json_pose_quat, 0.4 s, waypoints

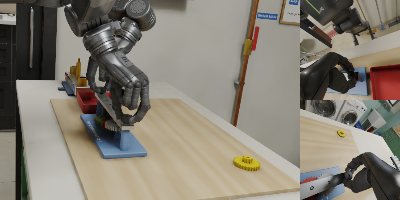R 442 -119 101, -1 0 -100, 74 -67 -1, 18, tips 16 30 124, 24 62 125, 6 63 125, -10 41 63, -21 39 57. L 441 105 101, 0 1 -100, 91 40 0, 19, tips 15 -30 124, 24 -63 125, 6 -65 126, -10 -40 65, -21 -39 58. Base. Camera 194 -827 355, 37 89 -28, 93 -36 10
{"right": {"position": [0.442, -0.119, 0.101], "rotation": [0.002, -0.915, -0.403, 0.002], "gripper": 0.018, "thumb": [0.016, 0.030, 0.124], "index": [0.024, 0.062, 0.125], "middle": [0.006, 0.063, 0.125], "ring": [-0.010, 0.041, 0.063], "little": [-0.021, 0.039, 0.057]}, "left": {"position": [0.441, 0.105, 0.101], "rotation": [0.004, -0.546, -0.838, -0.003], "gripper": 0.019, "thumb": [0.015, -0.030, 0.124], "index": [0.024, -0.063, 0.125], "middle": [0.006, -0.065, 0.126], "ring": [-0.010, -0.040, 0.065], "little": [-0.021, -0.039, 0.058]}, "base": [0.000, 0.000, 0.000]}

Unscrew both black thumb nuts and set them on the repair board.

{"right": {"position": [0.440, -0.120, 0.101], "rotation": [0.003, -0.646, -0.764, 0.002], "gripper": 0.003, "thumb": [0.017, 0.050, 0.117], "index": [0.022, 0.051, 0.121], "middle": [0.006, 0.052, 0.120], "ring": [-0.009, 0.041, 0.059], "little": [-0.020, 0.040, 0.054]}, "left": {"position": [0.442, 0.106, 0.102], "rotation": [0.001, -0.122, -0.993, 0.000], "gripper": 0.003, "thumb": [0.017, -0.049, 0.117], "index": [0.022, -0.053, 0.121], "middle": [0.006, -0.053, 0.121], "ring": [-0.010, -0.040, 0.061], "little": [-0.020, -0.039, 0.055]}}
